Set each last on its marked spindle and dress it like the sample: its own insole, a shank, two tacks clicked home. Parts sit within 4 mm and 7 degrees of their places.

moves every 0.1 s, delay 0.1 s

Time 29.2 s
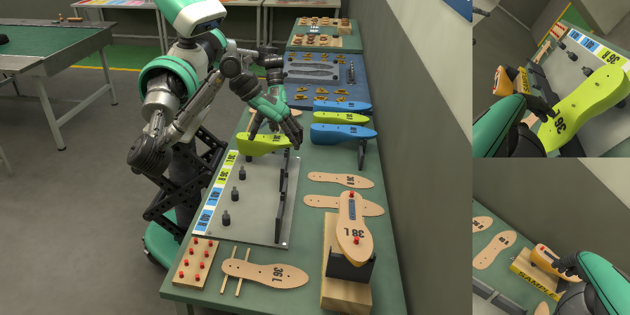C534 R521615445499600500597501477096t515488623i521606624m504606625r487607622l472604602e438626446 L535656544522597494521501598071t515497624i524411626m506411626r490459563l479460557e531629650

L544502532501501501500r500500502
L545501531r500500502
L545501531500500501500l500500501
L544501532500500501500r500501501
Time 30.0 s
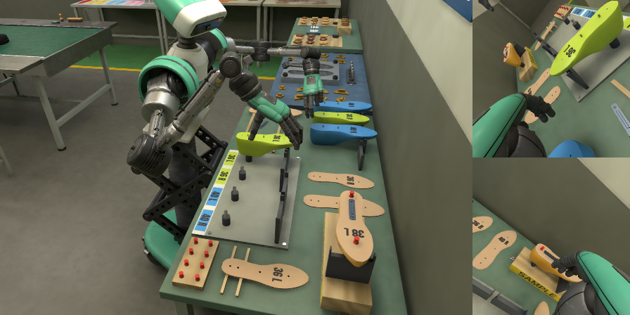C534 R521615445499600500597501477096t515488623i521606624m504606625r487607622l472604602e438626446 L572657571518598495522501598071t515496624i524411625m506411626r490460566l479461560e525627664

L545502531501501500500
L544501531501501501500
L543501531
L542503530
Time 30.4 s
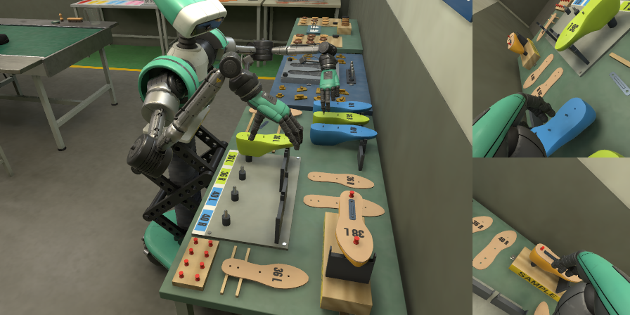C534 R521615445499600500597501477096t515488623i521606624m504606625r487607622l472604602e438626446 L593658586517598495523501597071t515496624i524411625m506411626r490460566l479461560e528625660

L535512525
L526520518500500500500
L515523510
L507520505
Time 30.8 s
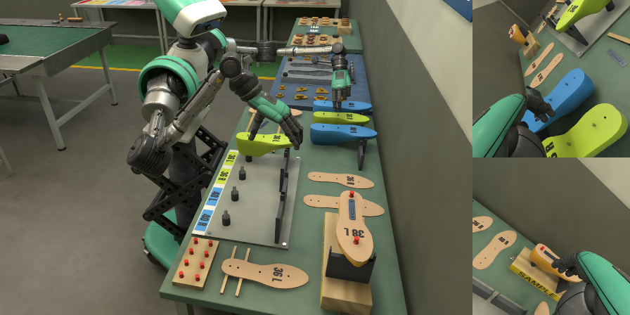C534 R521615445499600500597501477096t515488623i521606624m504606625r487607622l472604602e438626446 L604664594516599495523501597071t515496624i524411625m506411626r490460566l479461560e530625655

L502512502
hold
hold
hold
L499507499
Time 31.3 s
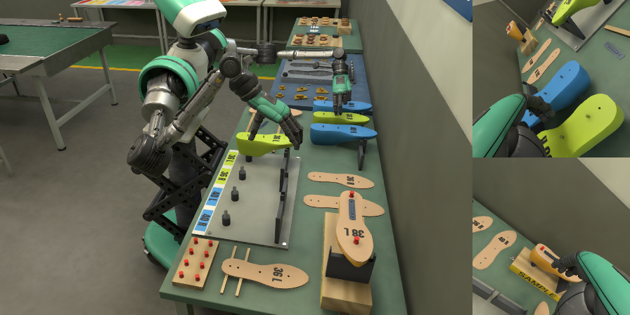C534 R521615445499600500597501477096t515488623i521606624m504606625r487607622l472604602e438626446 L605669595517598495523501597071t515496624i524411625m506411626r490460566l479461560e530627653

L499515498
L499520498500499500500e499504500
L499519499
L500518500
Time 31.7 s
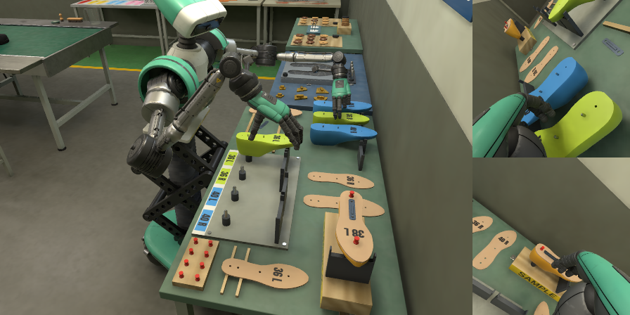C534 R521615445499600500597501477096t515488623i521606624m504606625r487607622l472604602e438626446 L605674594517598496523500597071t515496624i524411625m506411626r490460566l479461560e530629653

L499516500
L500509500
hold
L500500500
